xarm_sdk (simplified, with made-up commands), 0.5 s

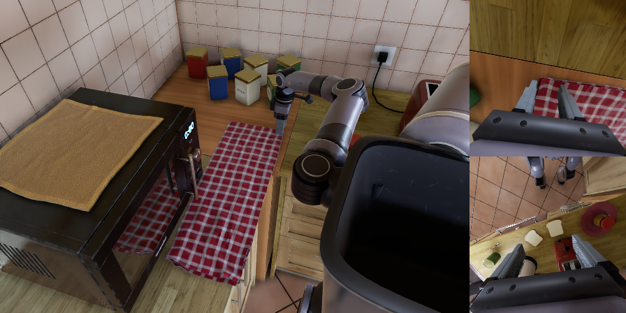R 374 -124 401, 0 0 -100, 0 100 0, 94. L 500 471 38, -3 1 -100, -99 -15 3, 42. Camera -461 181 844, 64 33 -69, 44 -90 -2
right.set_servo_cartesian([373.7, -123.9, 401.3, -180.0, 0.0, -180.0])
right.set_gripper_position(850)
left.set_servo_cartesian([500.1, 471.0, 37.8, 178.6, 0.9, -81.3])
left.set_gripper_position(384)

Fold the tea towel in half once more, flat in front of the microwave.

right.set_servo_cartesian([373.7, -124.0, 401.3, -180.0, 0.0, -180.0])
left.set_servo_cartesian([502.5, 470.4, 14.2, 176.4, 0.9, -82.8])
left.set_gripper_position(382)
